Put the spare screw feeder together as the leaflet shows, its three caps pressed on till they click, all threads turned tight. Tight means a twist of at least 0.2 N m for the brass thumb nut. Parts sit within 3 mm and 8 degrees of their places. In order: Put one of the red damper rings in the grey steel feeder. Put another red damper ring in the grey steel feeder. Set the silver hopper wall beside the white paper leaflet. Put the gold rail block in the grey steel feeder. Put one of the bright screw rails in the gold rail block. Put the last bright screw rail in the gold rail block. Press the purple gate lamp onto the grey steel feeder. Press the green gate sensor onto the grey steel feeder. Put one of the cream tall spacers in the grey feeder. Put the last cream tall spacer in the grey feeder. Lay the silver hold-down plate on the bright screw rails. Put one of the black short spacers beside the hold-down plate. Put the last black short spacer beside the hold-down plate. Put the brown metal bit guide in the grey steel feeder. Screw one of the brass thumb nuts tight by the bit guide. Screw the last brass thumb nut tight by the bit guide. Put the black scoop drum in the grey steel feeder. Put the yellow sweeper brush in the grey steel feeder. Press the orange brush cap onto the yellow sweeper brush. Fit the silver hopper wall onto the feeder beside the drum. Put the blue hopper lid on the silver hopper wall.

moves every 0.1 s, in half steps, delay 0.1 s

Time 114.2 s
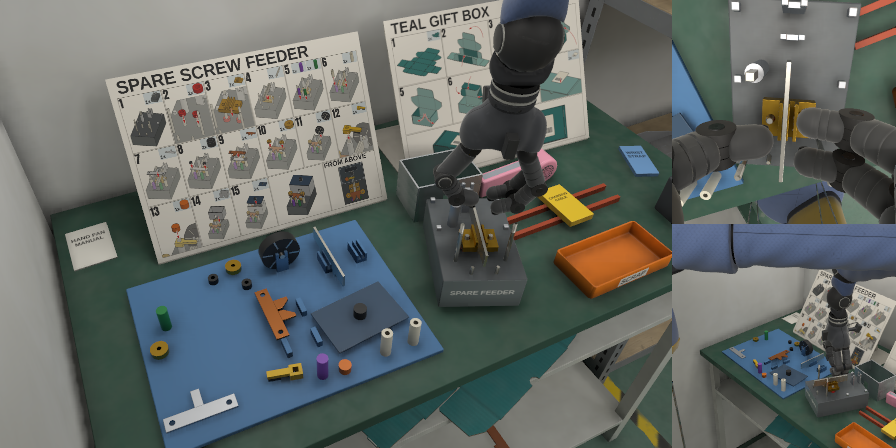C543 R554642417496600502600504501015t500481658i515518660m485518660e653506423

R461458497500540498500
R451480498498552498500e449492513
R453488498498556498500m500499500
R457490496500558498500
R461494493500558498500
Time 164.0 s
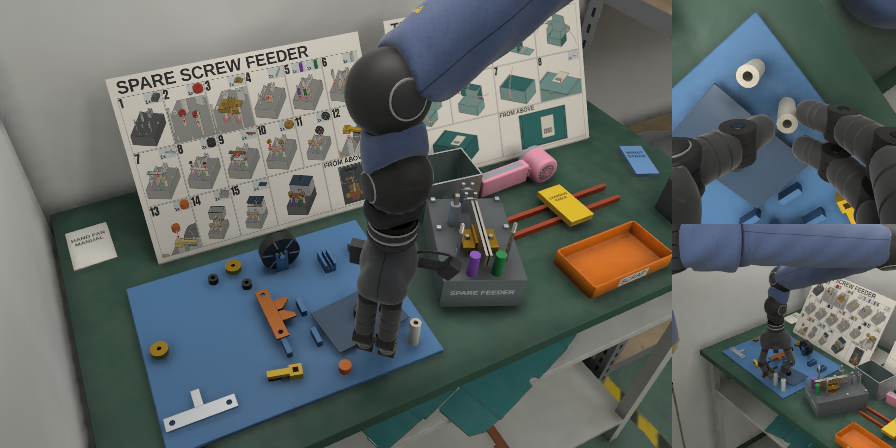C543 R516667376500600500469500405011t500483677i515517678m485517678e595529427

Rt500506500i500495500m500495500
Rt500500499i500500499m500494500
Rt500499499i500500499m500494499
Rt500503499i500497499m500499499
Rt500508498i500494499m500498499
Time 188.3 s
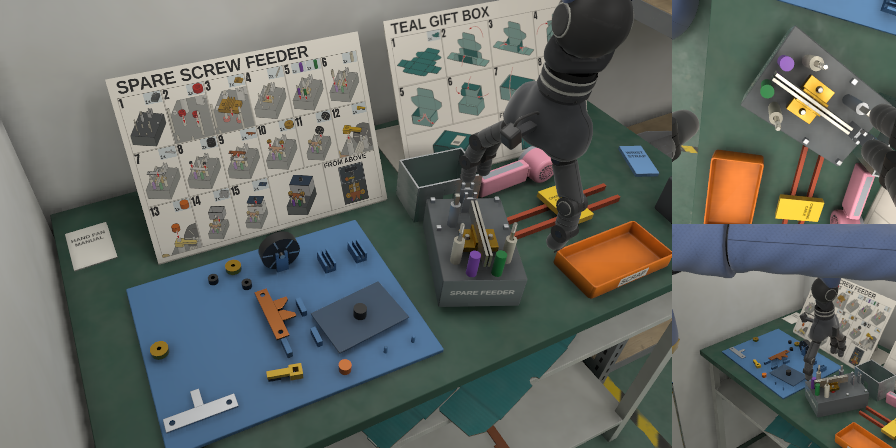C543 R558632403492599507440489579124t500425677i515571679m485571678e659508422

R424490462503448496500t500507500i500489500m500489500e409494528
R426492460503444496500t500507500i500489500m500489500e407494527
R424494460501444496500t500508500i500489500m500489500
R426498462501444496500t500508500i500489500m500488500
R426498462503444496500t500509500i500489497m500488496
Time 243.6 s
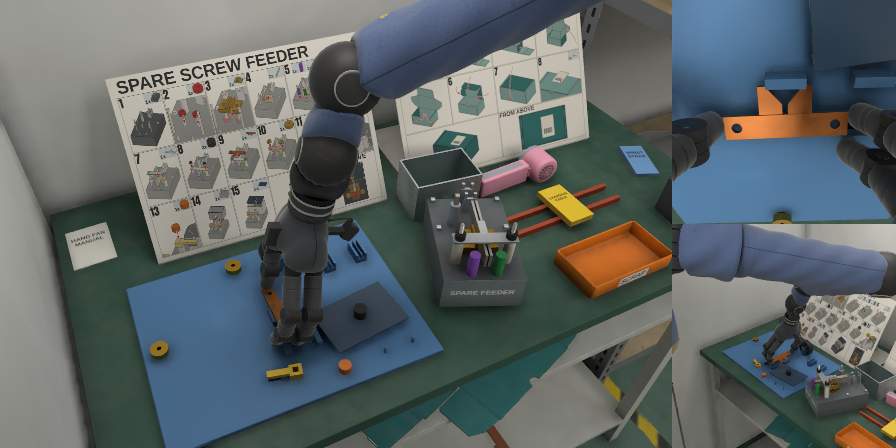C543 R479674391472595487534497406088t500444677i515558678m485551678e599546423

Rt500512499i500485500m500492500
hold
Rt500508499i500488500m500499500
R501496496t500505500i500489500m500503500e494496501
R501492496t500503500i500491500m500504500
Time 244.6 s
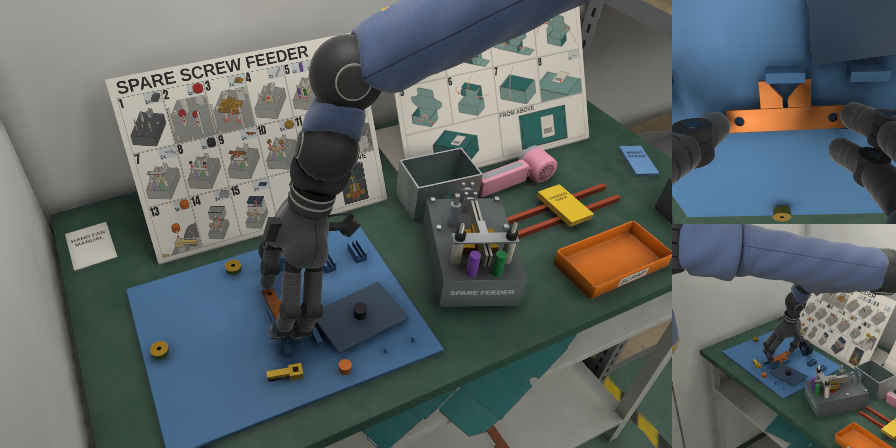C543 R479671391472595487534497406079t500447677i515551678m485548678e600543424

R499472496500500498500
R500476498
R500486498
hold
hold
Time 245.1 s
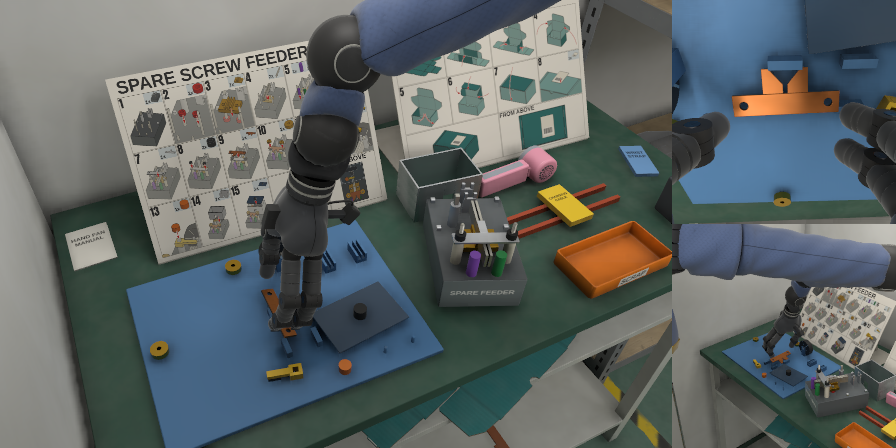C543 R479666391472595487534497406083t500447677i515552678m485552678e600541425

R500482498t500494500i500506500m500506500
R500466498t500491500i500509500m500508500
R500460498t500493500m500507500
R499464496
R501478496
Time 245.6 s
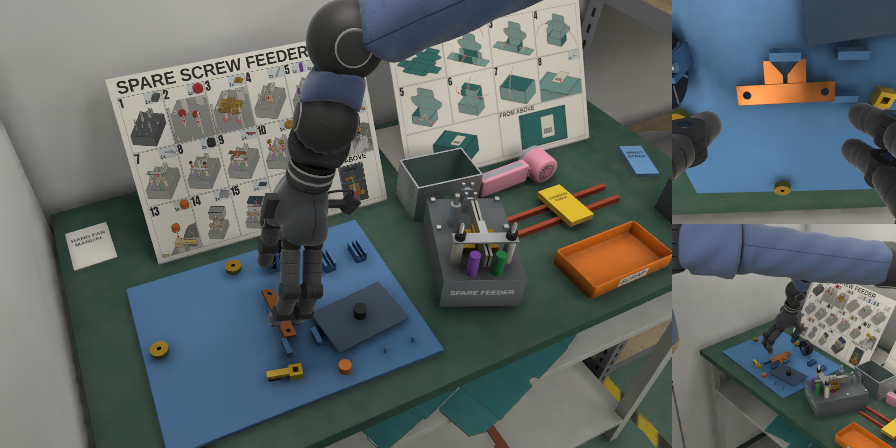C543 R479660391472595487534497406098t500439677i515560678m485559678e601538426

hold
hold
hold
hold
R500496498
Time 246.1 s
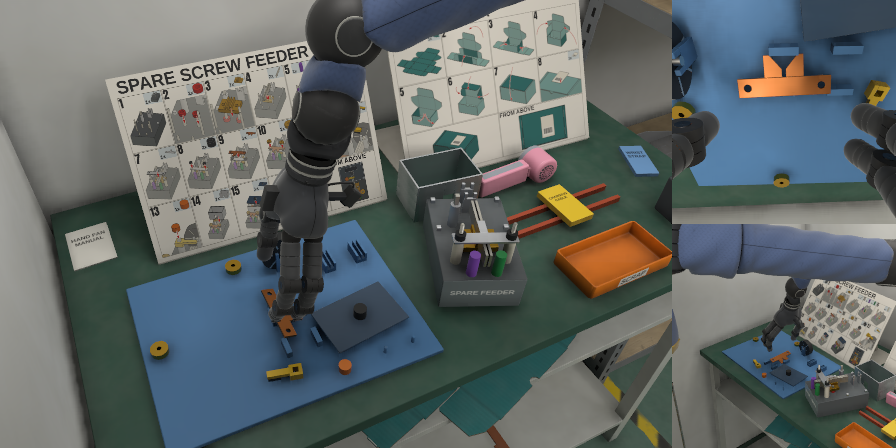C543 R479658391473595487534497406099t500438677i515560678m485560678e601537426

Rt500498501i500502501m500502501
Rt500490502i500509502m500509502
Rt500483502i500517502m500514502
Rt500476500i500524500m500523500
Rt500481498i500516499m500516499
Ri500511498m500513498
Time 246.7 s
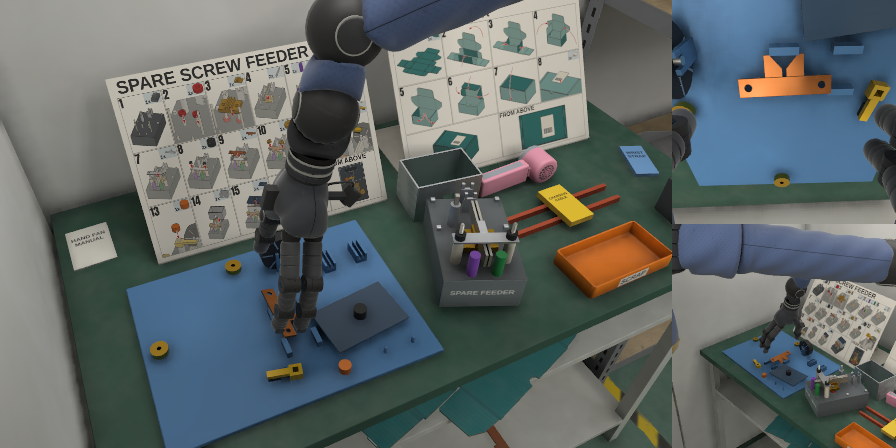C543 R479658391473595487534497406150t500413678i515585679m485584679e601537426

Rt500495499i500505499m500507499
hold
hold
Rt500509500i500491500m500491500
R499498496t500512500i500488500m500488500
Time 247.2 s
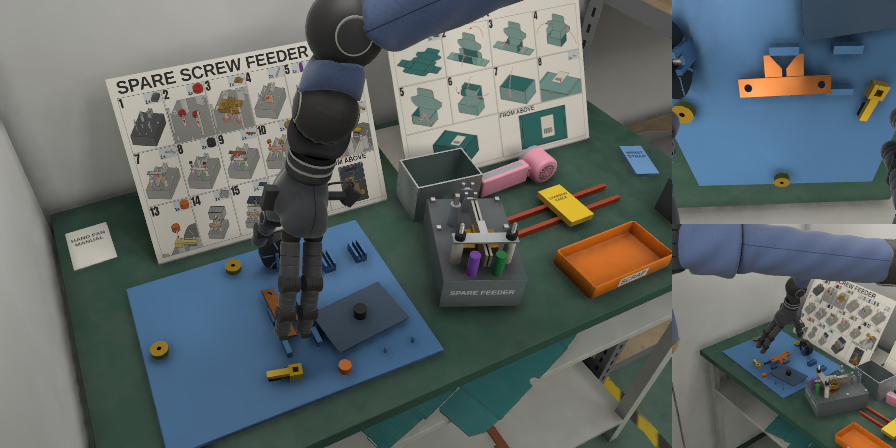C543 R479658391473595487534497406152t500410677i515588678m485588679e601537426

R499500496t500510499i500489499m500490499
Rt500508499i500489499m500490499
R500500498500502500500t500507500i500488500m500489500
R500502498t500507500i500487500m500488500
R501504496t500506500i500494500m500488500
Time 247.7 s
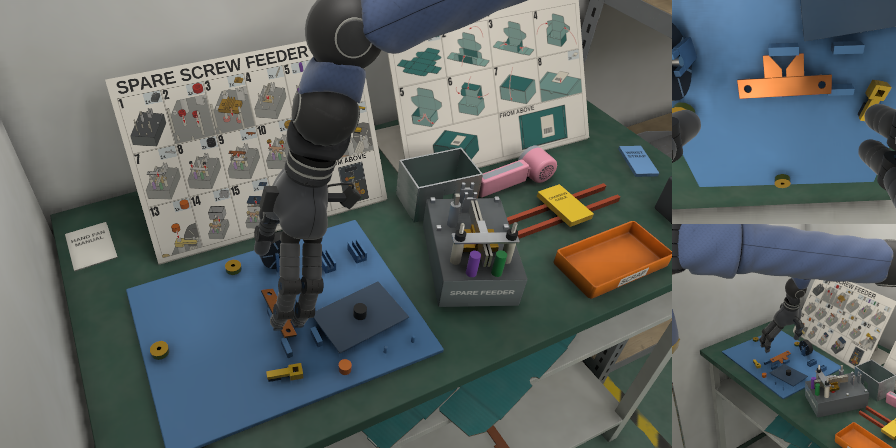C543 R479659391472595487533497406119t500426677i515567678m485569678e601538426

R501504496t500507500i500494500m500495500
R501504496t500507499m500496500
R499506496t500503500i500499500m500499500
R499510496i500496500m500495500
R501510496t500501500i500499500m500499500
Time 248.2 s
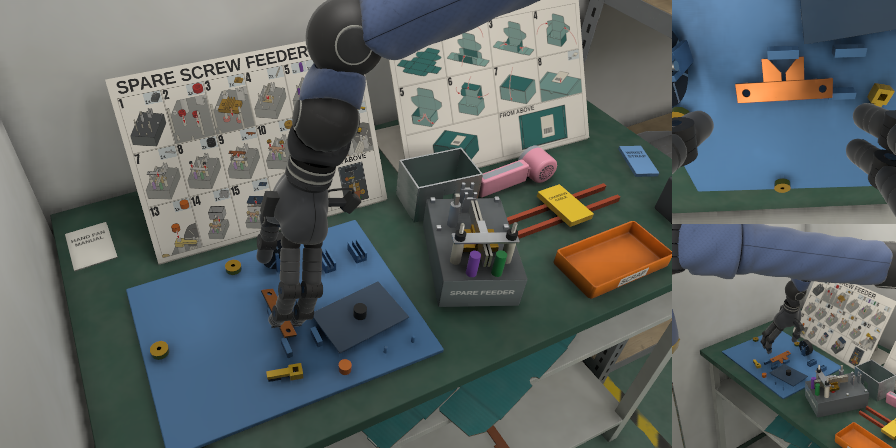C543 R479661391472595487533497406106t500433677i515562678m485561678e601539425

R501510496500502500500t500502500i500498500m500499500
R500512498t500508500i500495500m500496500
R500514498t500502500i500499500m500499500
R500514498t500501500i500502500m500502500
R498516498m500503500
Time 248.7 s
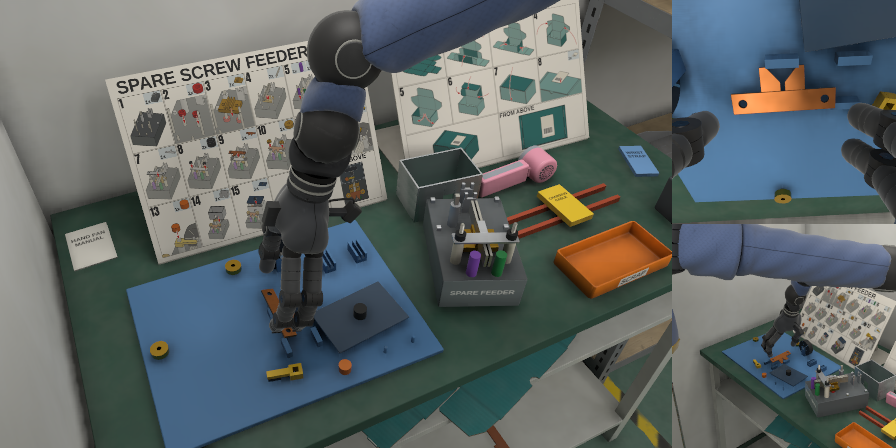C543 R479666391472595487532497405099t500438677i515559678m485559678e600542425

R499516496
R501516496e492508497
R500518498e492508497
R500516498
R502514498
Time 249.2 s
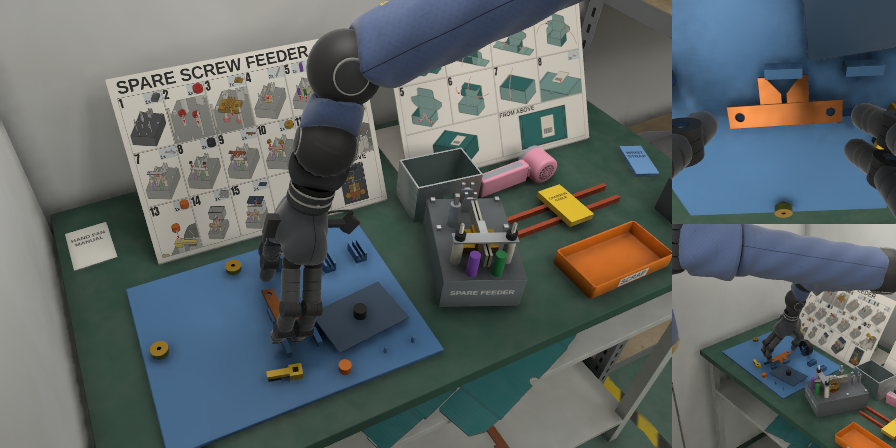C543 R479671391473595487532497405101t500437677i515561678m485561678e599544424

R502510498
R500506498
R500504498
R500502498
hold
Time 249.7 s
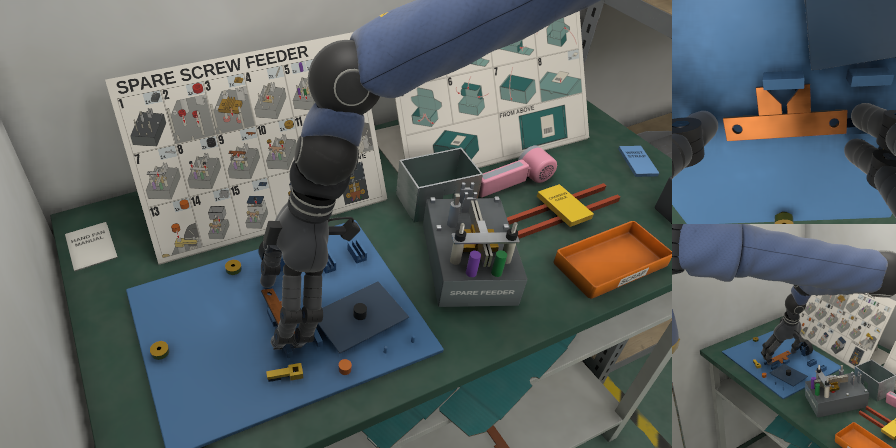C543 R479674391472595487532497405101t500437677i515561678m485561678e599546423

hold
hold
R499498496
hold
R501498496
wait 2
R500498498
hold
Rt500510500i500491500m500492500
Rt500513500i500487500m500488500
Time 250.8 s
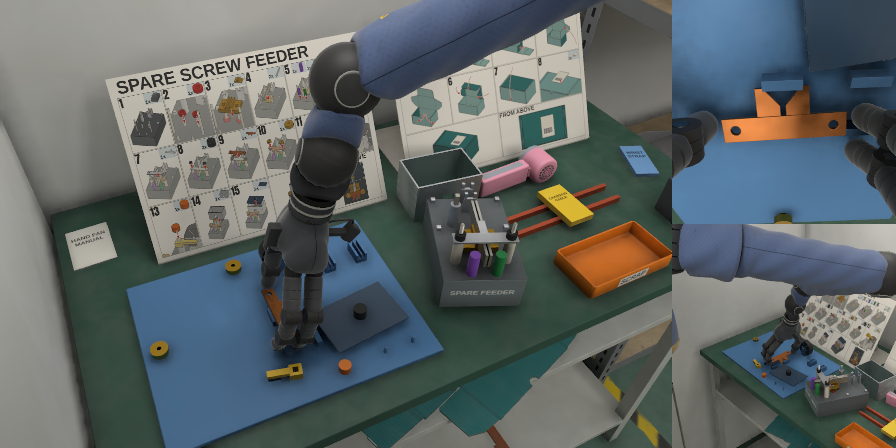C543 R479674391472595487532497405098t500439677i515560678m485559678e599546423

Rt500512500i500488500m500488500
Rt500499500i500498500m500501500
R501500496t500504500i500494500m500501500
Rt500509499i500490500m500497500
R500500498t500512499i500489500m500494499
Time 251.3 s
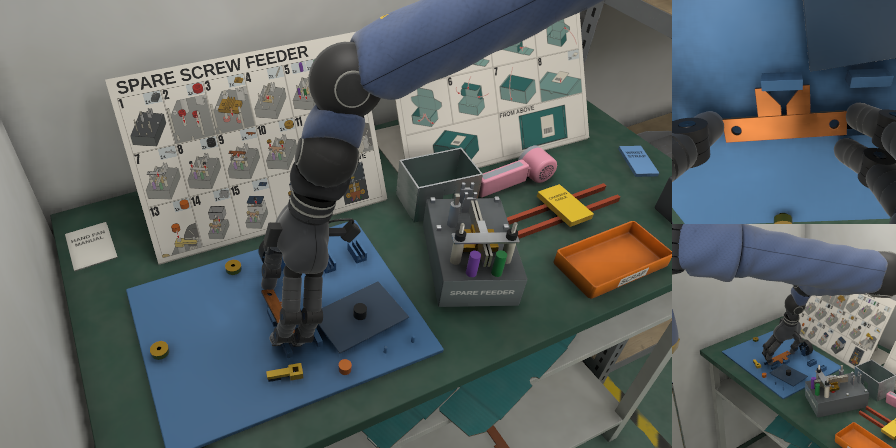C543 R479674391472595487532497405088t500443677i515556678m485551678e599546423

Rt500515499i500486500m500491499
Ri500484499m500493499
Rt500514499i500482499m500494500
Rm500497500
hold
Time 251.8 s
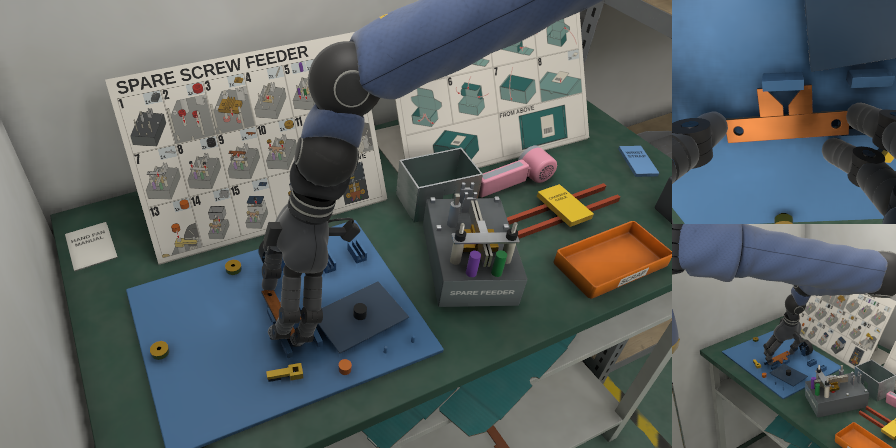C543 R479674391473595487532496405081t500445676i515557678m485541677e599546423

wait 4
R501496496
R501494496
R500490498
R500486498
R499482496t500515499i500481499m500498500
R499482496t500514499m500496500
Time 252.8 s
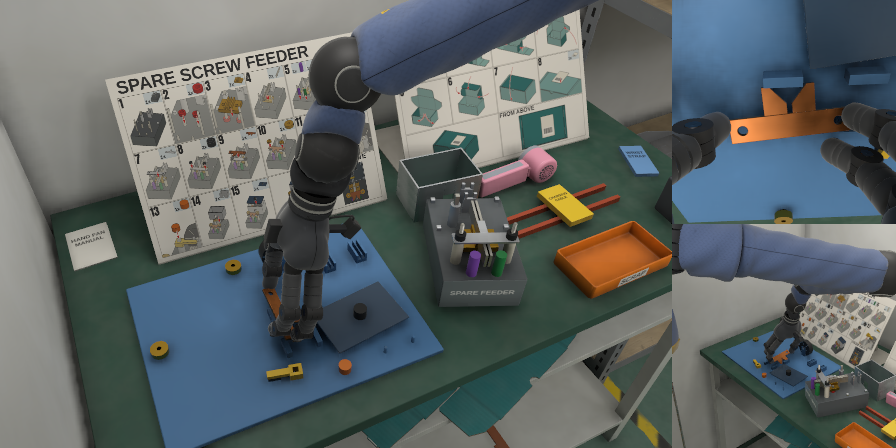C543 R479672391473595487532496405075t500450676i515552678m485541677e599545424

R498476498t500510499i500485499m500498500
R498472498t500506499i500486499m500501500
R500468498t500504500i500488500m500504501
R499470496t500503500i500489500m500505501
R499482496t500502500i500490499
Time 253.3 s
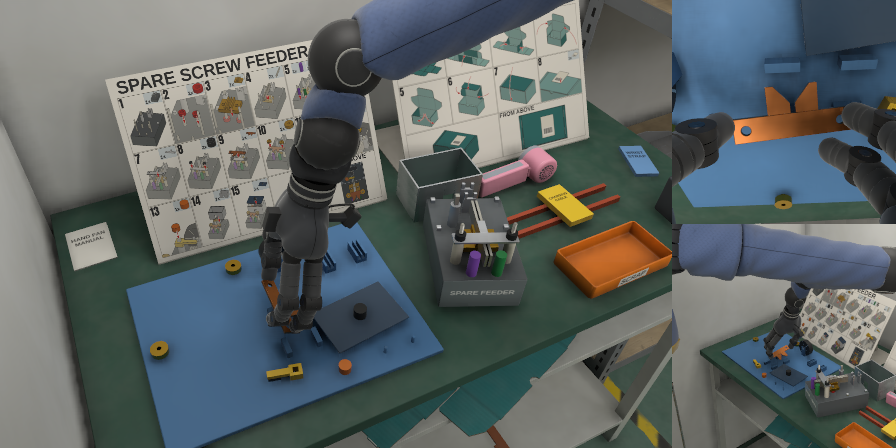C543 R479666391472595487532497405074t500450677i515553678m485541678e601542425

R500492498t500504500i500490499m500501500
Rt500508499i500488499m500498499
Rt500512499i500486499m500495499
Rt500513498i500485498
Rt500511499i500485499
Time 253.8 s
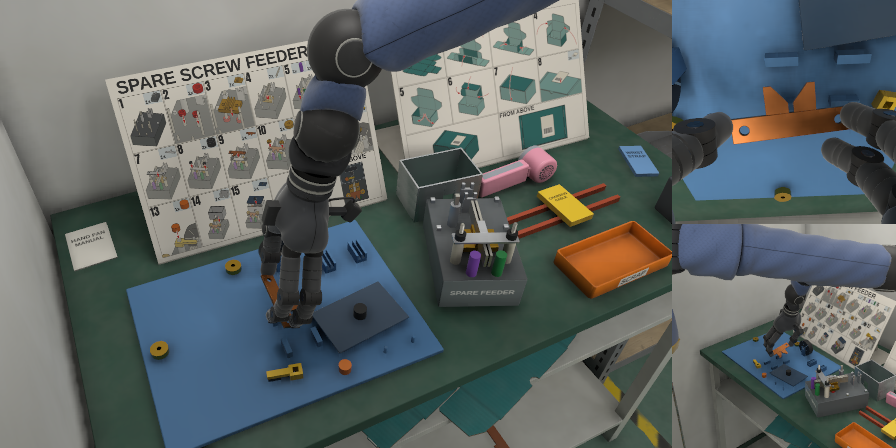C543 R479664391472595487532497405074t500450677i515553679m485540677e601541425

R495498495500500498500t500507499i500487498m500501500
R489498491500502498500t500505500i500488499m500503500
R478500489501508494500t500503500i500489499m500504500e465500497
R474502485501514490500t500502500i500490499m500504500e447500493
R470500484502518488500t500504500i500489499m500502501
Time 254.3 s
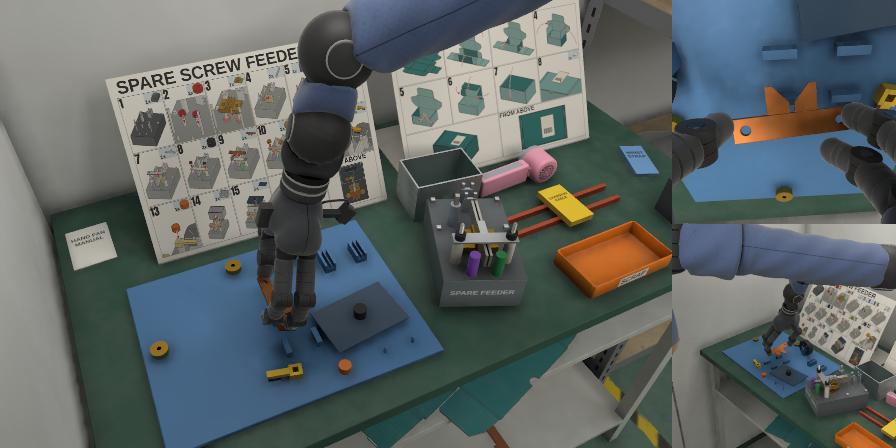C543 R476665389475596488528496404075t500450677i515553678m485541677e593541424

R468500484502520486500t500508499i500488499m500499500
R467502482502520486500t500512499i500485499m500495500
R467502482502520488500t500513499
R469502482504520487500t500511499
R470502484504520485500t500508500i500486499m500501500
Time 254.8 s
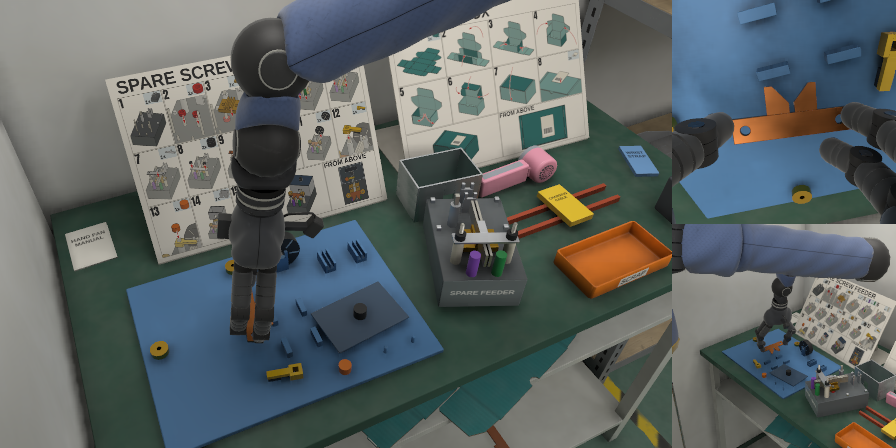C543 R467666386485599493508494400073t500451677i515553679m485539678e575543420

R468502484504520485500t500505500i500488499m500503500
R468504484504520487500t500503500i500489499m500504500
R470508484506520487500t500503500i500490499m500504501
R472512484507520489500m500502500
R478516487505516491500t500507499i500487499m500499500
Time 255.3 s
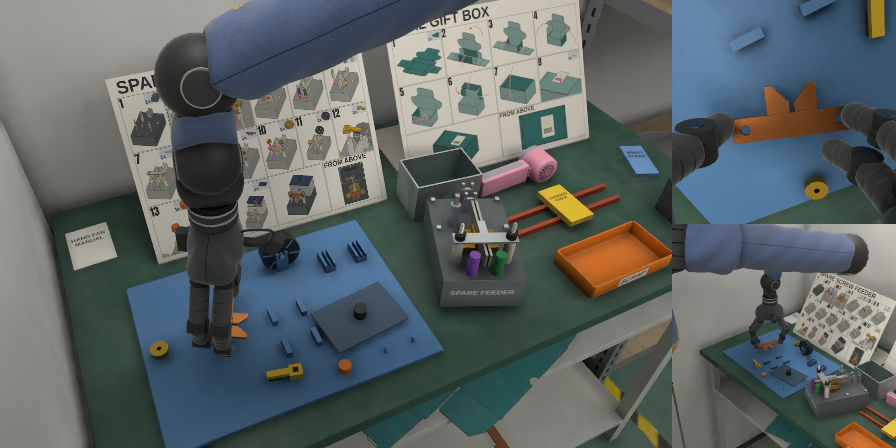C543 R459669382497600498488498401076t500449677i515553679m485543678e557546412

R487520492503510494500t500511498i500485498m500496499
R493518495t500512498i500484498m500495499
R497514496t500511499i500485499m500497500
R502508498t500507500i500486499m500500501
Rt500505500i500488499m500503501
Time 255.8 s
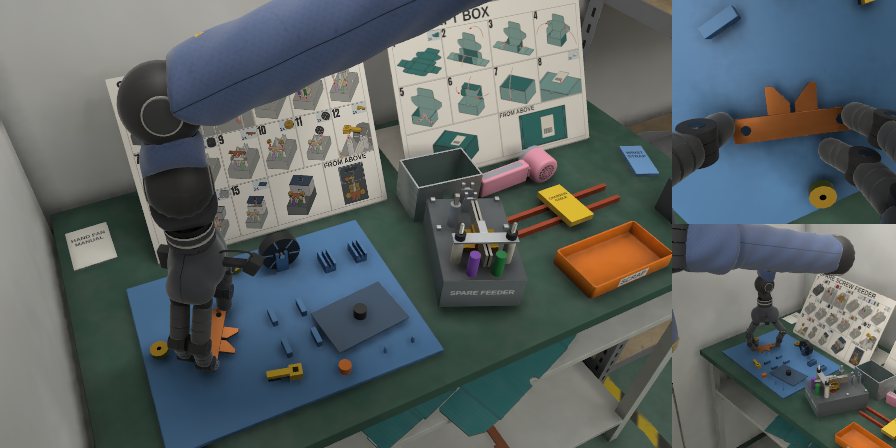C543 R456674381500600500482500402073t500451676i515553678m485538677e552549409

Rt500503500i500489499m500504500
Rt500502500i500490499m500504500
hold
Rt500502500i500496500m500501500
Rt500501500i500501500m500498500
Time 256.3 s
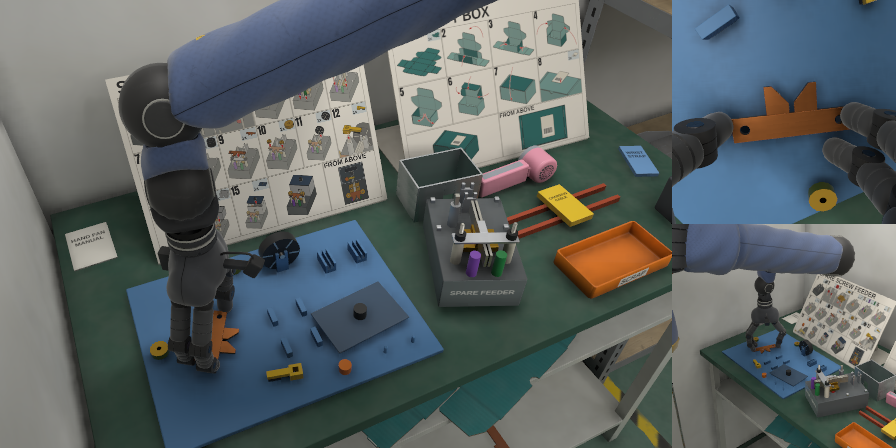C543 R456674381500600500482500402076t500449677i515553678m485543678e552549409

Rt500499500i500502500m500499500
R500498498t500498500i500503500m500502500
Rt500496500i500505500m500504500
Rt500492500i500509500m500512500
Rt500491500i500513500m500516500
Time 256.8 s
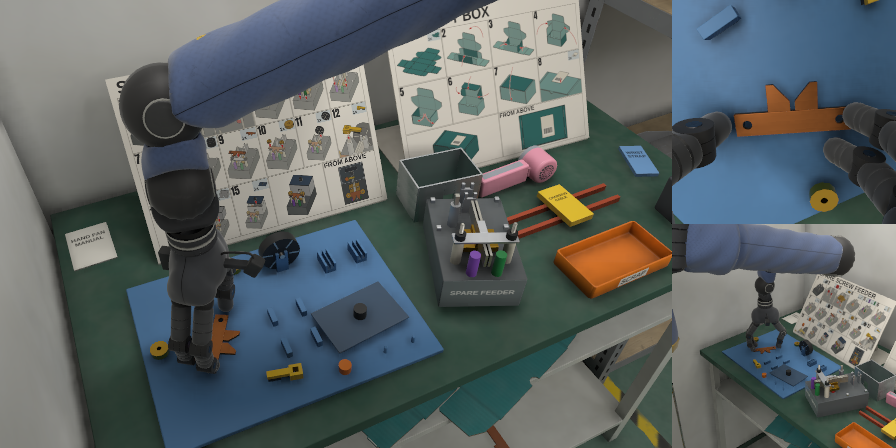C543 R456674381500600500482500402082t500446677i515556678m485545678e552549409

Rt500494500i500508500
Ri500501500
Ri500495500
R500492498i500494500
R500484498i500496500
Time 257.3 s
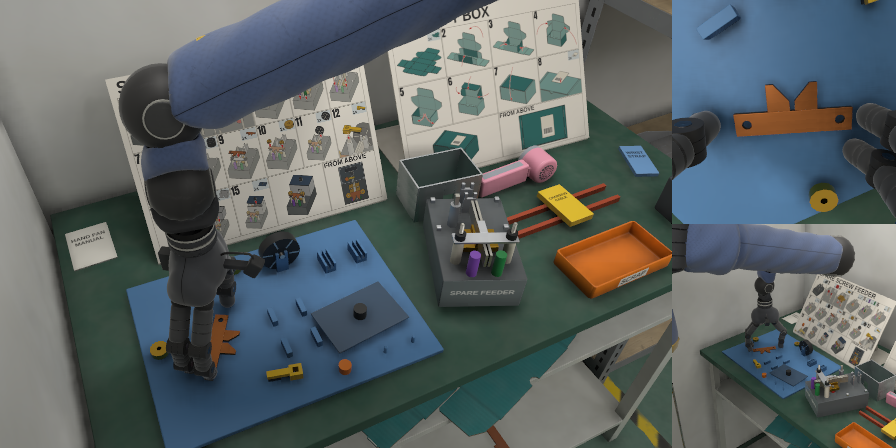C543 R456674381500600500482500402100t500439677i515563678m485559678e552548409

R500472498e499482506
R500460498
R499450496
R501442496e493448511
R501440496e489436512
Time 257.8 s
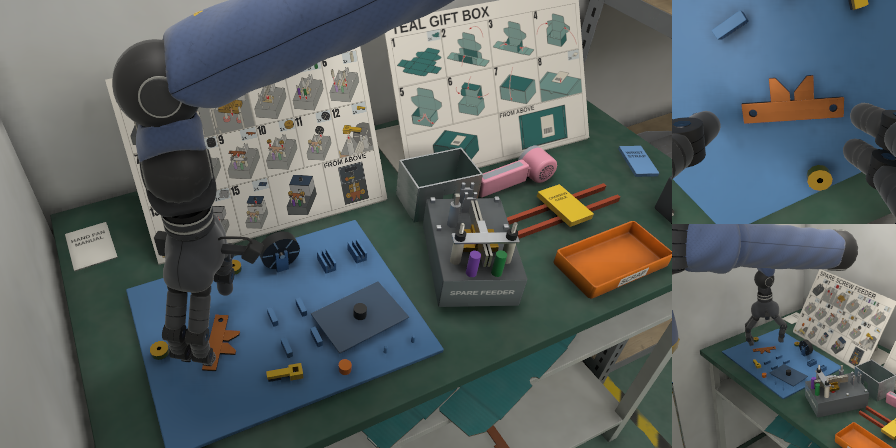C543 R456665381500600500482500402098t500439677i515560678m485560678e552540412

R500444498e495454509
R500462498e499478504
R498480498
hold
hold
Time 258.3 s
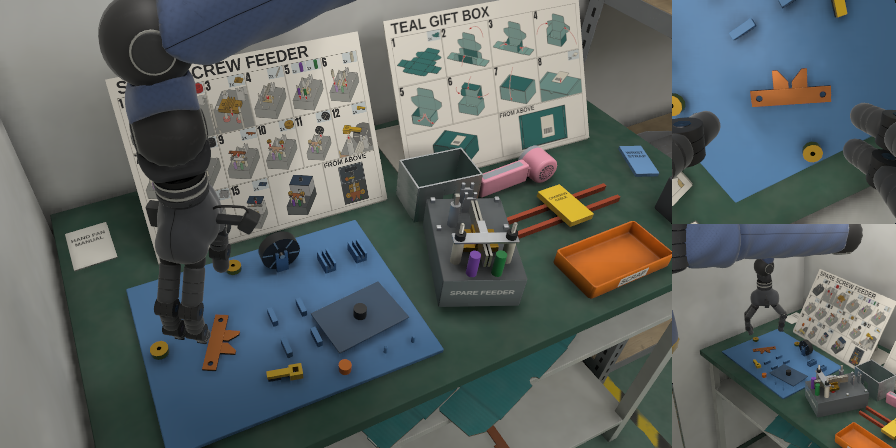C543 R456655381500600500482500402098t500439677i515560678m485560678e552532413

Rt500498500i500501500m500502500
Rt500490502i500509502m500509502
Rt500480502i500514502m500518502
Rt500477500i500524500m500525500
Rt500482498i500516499m500516499
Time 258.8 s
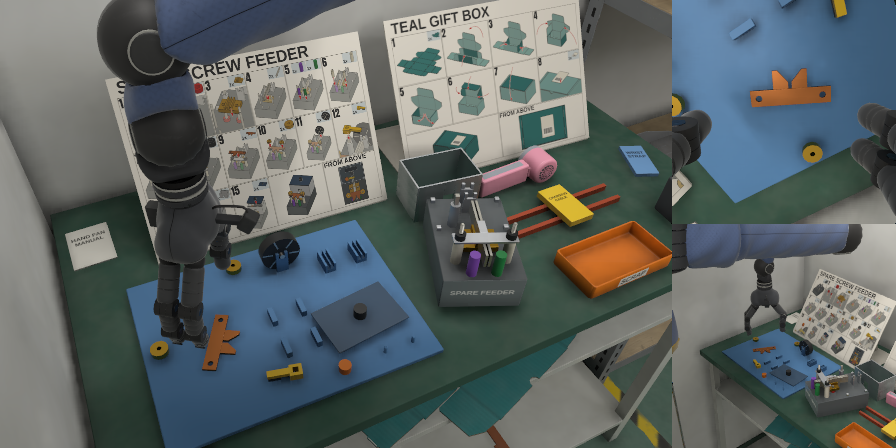C543 R456655381500600500482500402128t500423679i515572680m485574680e552532413

Rt500490498i500514498m500512498
Rt500494499
hold
Rt500499500
R501494496500492500500t500509500i500491500m500491500
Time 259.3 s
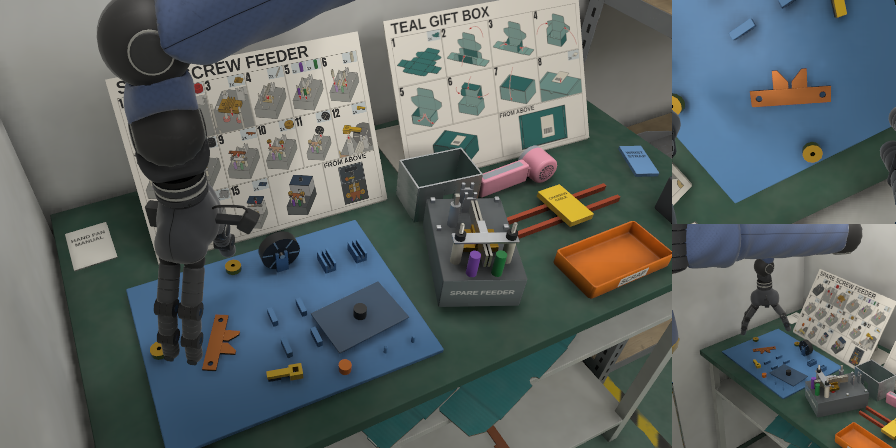C543 R456655381500600500482500402152t500408677i515591678m485591678e552532413

R503488494500476500500t500512500i500488500m500487500
R505488493500464500500t500511500i500489500m500488500
R507492495500458500500t500508499i500489499m500489499
R509496495500456500500t500507500i500489500m500488500
R509500493500456500500t500506500i500489500m500488500
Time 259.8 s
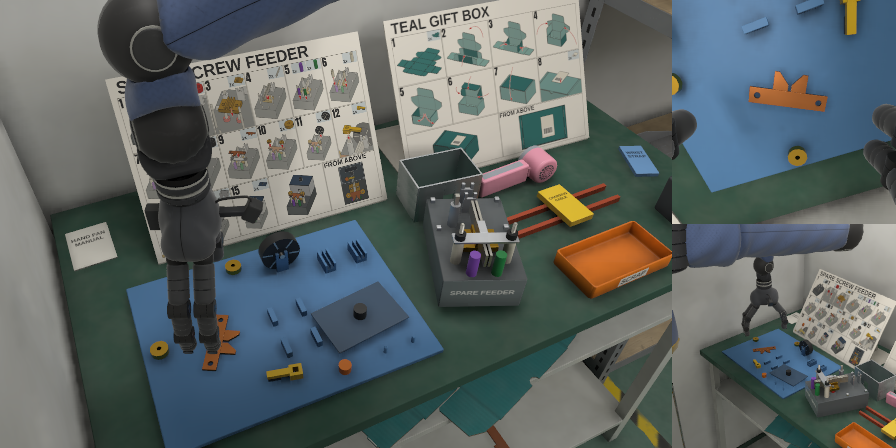C543 R458653380500600500511500401127t500423677i515573678m485573678e552529414

R507502493500456500500t500506500i500488500m500487500
R503504494500456500500t500507499i500489500m500488500e494488499
R503506496500456500500t500508499i500489500m500488500
R501506496500456500500t500509500i500488500m500488500
R503508496500456500500t500509500i500488499m500488495
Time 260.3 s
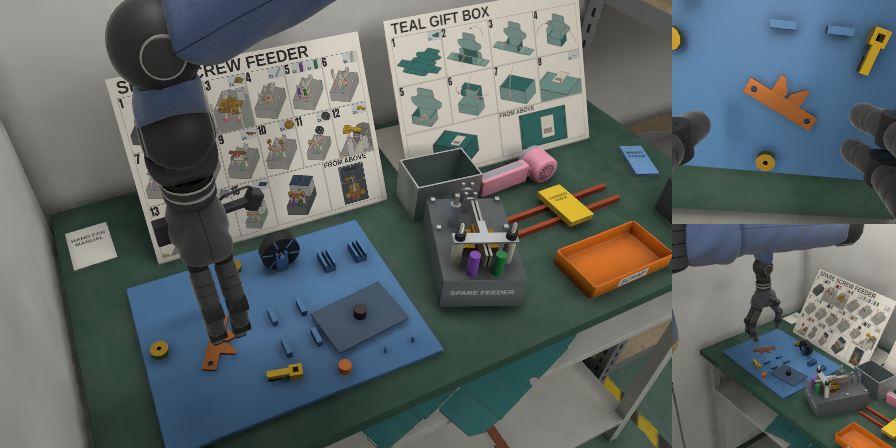C543 R459655379500600500552500414098t500434676i515556678m485554678e551526414

R501508496500456500500t500510500i500488493m500488490
R502508498500456500500t500510500i500488487m500487483
R502506498500456500500t500509500i500489484m500495492e492488497
R500506498500456500500t500511494i500496493m500496493
R499506496500456500500t500512489i500498495
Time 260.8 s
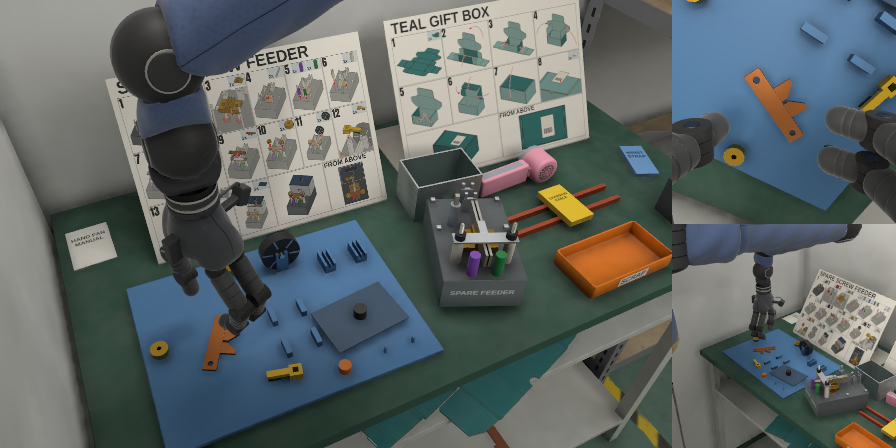C543 R459658379500600500583500444064t500449676i515535663m485536663e548523413

R501508496500456500500t500512485
R502508498500456502500t500508493i500499498
R502508498500456502500t500502502i500497498m500497499
R502510498500456500500t500498502i500500499m500501500
R499522496500466500500t500501494m500501500
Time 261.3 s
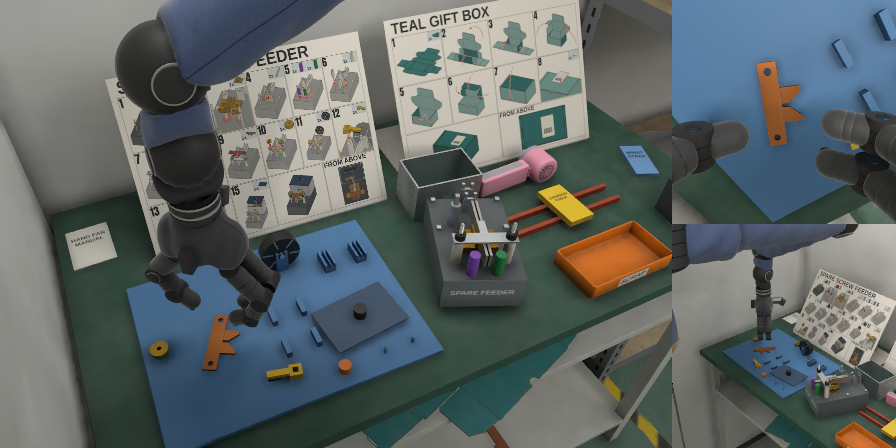C543 R460661379500600500599500485048t500463665i515533660m485533660e547521413

R499540496500484500500t500502497i500499500m500499500e489520491
R501548496t500501497i500501501m500501500e491526491
R502538498t500500498e491528491
R502522498i500501500m500501500
R502508498
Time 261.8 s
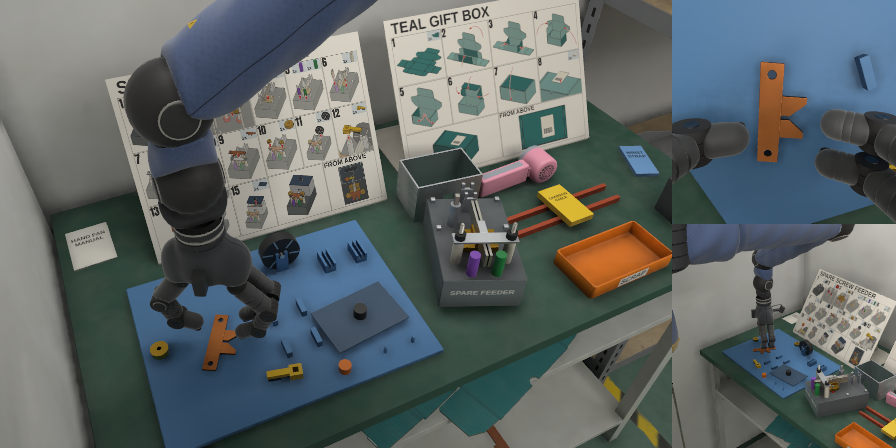C543 R460672379501600500600499496048t500464660i515534660m485534660e544526410

hold
hold
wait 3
R500496498
hold
hold
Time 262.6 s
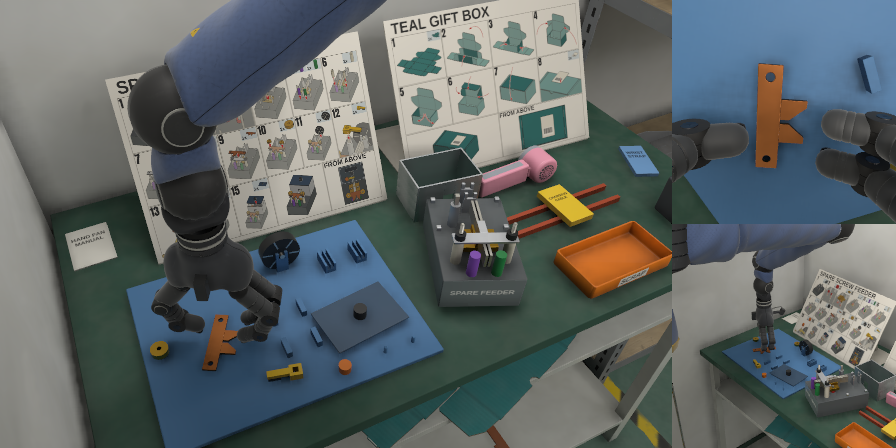C543 R460672379500600500600500496048t500464659i515534660m485534660e544526411

hold
R498508498
R494518499
R496524497
R499524496500502500500
R502518498
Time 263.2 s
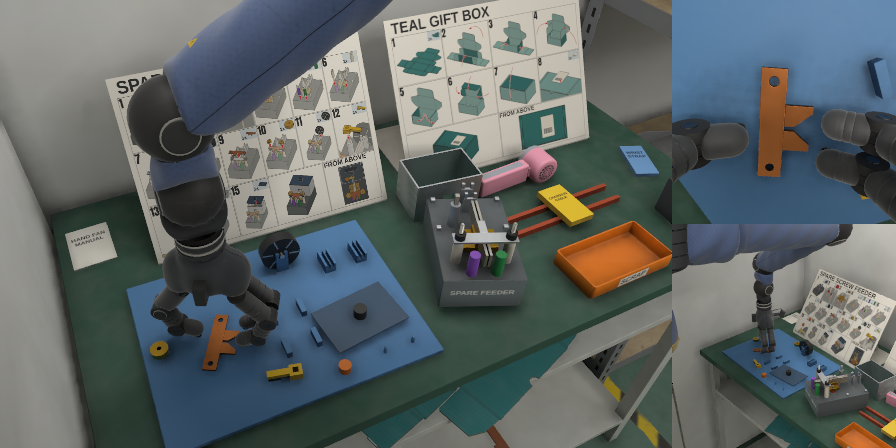C543 R459677379500600500600500496048t500464659i515534660m485534660e543530409

R500512498
hold
hold
hold
R499498496t500504500i500495500m500495500
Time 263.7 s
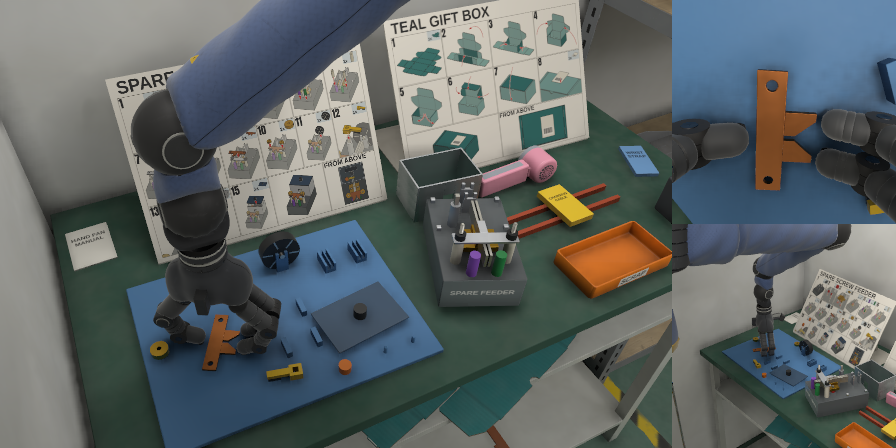C543 R459679379500600500600500495048t500464659i515534660m485534660e543531409

hold
Ri500495500m500495500
Rt500506500i500495500m500495500
Ri500495500m500495500
Ri500501500m500501500
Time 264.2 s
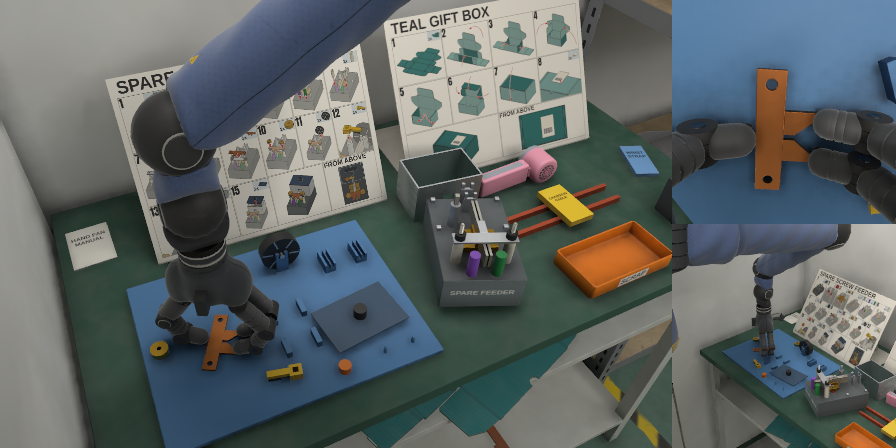C543 R459679379500600500600500495035t500471659i515528660m485527660e543531409

Rt500499499i500499500m500499500
Rt500501498i500498499m500498499
Rm500497499
Rt500502499i500497499m500497499
hold
Rt500503499
Rm500497499
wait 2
R499496496
R499492496
R500488498
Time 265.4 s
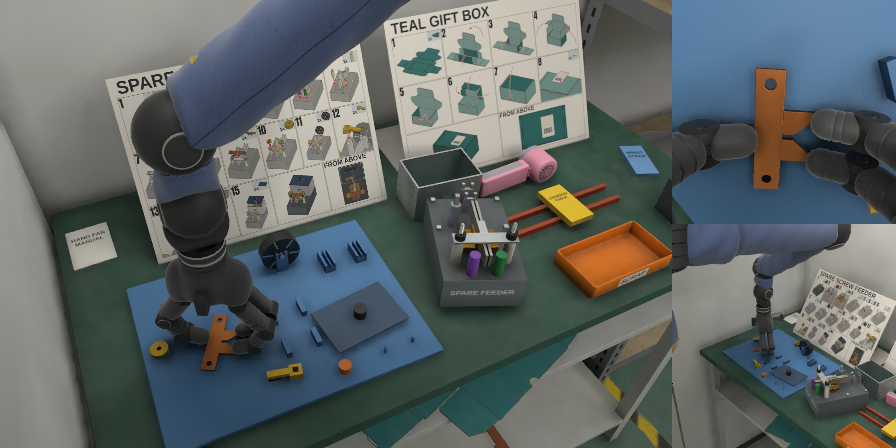C543 R459679379500600500600500495034t500470658i515527660m485527660e543531409

R502486498
R502482498
R500478498
R500476498
R500474498
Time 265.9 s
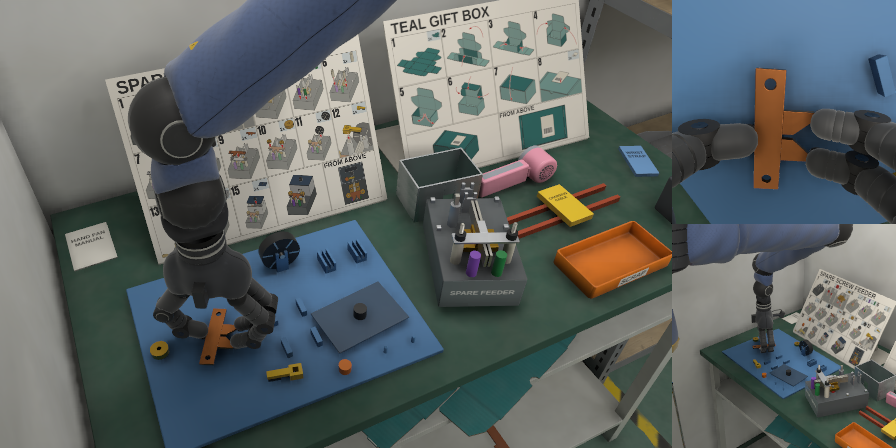C543 R459674379500600500600500495034t500470658i515527660m485527660e544528410

R502472498
R501472496
R499480496
hold
hold
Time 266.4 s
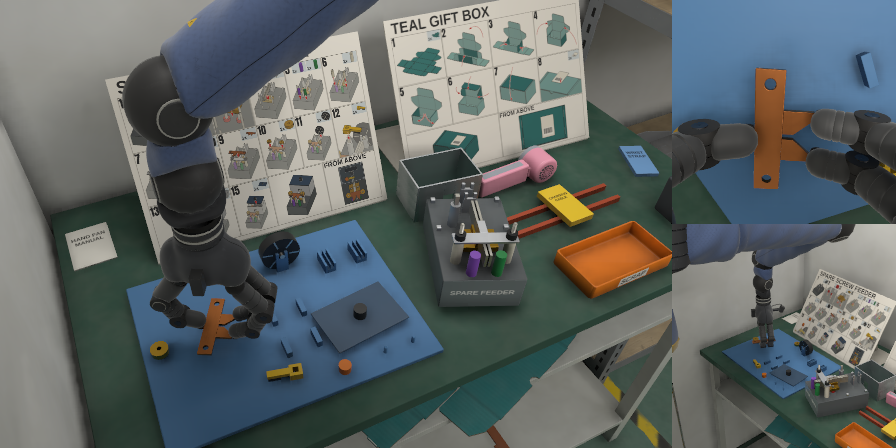C543 R459669379500600500600500495034t500470658i515527660m485527660e544525411

R500498498
R500496498
R500484498
R502468498500502500500
R504452497500506500500
R508440499500512500500
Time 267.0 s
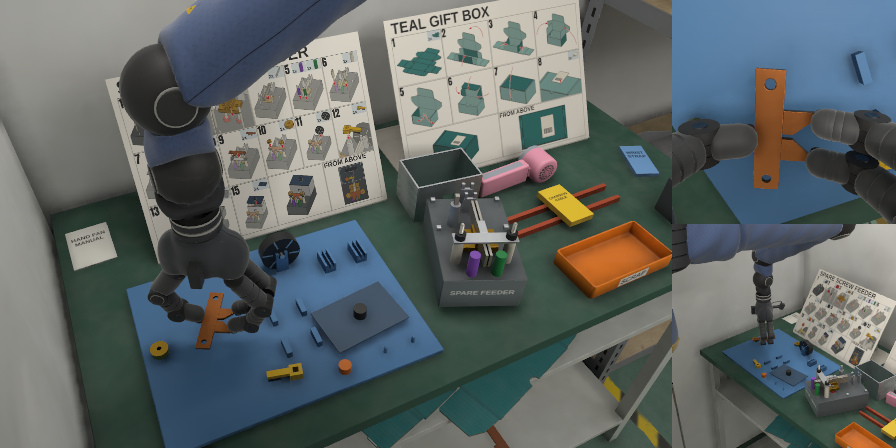C543 R459664379500600500600500493034t500470659i515527660m485527660e546522412

R514426502500524500500e524462517
R523416503500532500500e529456518
R537414505500538500500
R552418509500540498500
R567434515500542498500
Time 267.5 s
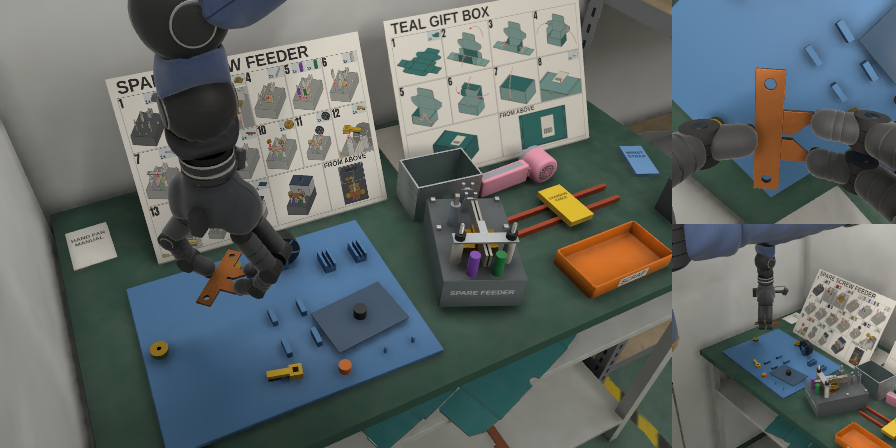C543 R468642381499600501593501463034t500470659i515527660m485527660e558510419

R579446520500542498500
R590464520500542498500
R592478522500540498500e590494526
R594488522500540498500e592496524
R596494521500542498500e595502519
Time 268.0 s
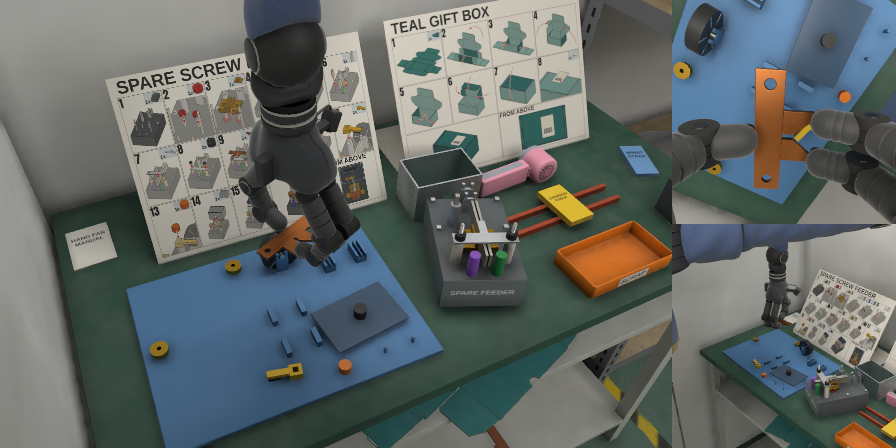C543 R492633387499600501571502429034t500470659i515527660m485527660e584507427

R596498521500542498500
R596500521500540498500
R596498521500540498500
R596496521500542500500
R596496521500542500500e609500499
